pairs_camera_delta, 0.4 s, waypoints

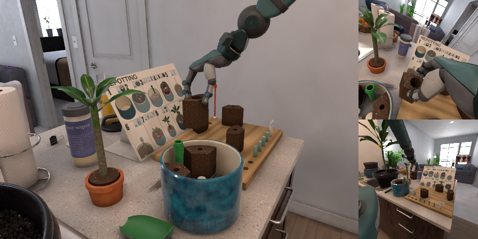R 48 -60 716, -20 97 13, -70 -23 67, 42, tips 16 17 124, 24 74 125, 7 74 125. Base. Camera 1358, -3 -93 -36

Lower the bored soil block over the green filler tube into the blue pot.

position x=-45 y=+20 z=-91 rotation rx=-0.5 ry=-8.8 rz=-3.1 grip=-15 thumb thumb_x=+1 thumb_y=+14 thumb_z=-3 index index_x=-1 index_y=-6 index_z=-1 middle middle_x=-1 middle_y=-6 middle_z=-2 | base forward=+0 left=+0 turn_left=+0.0
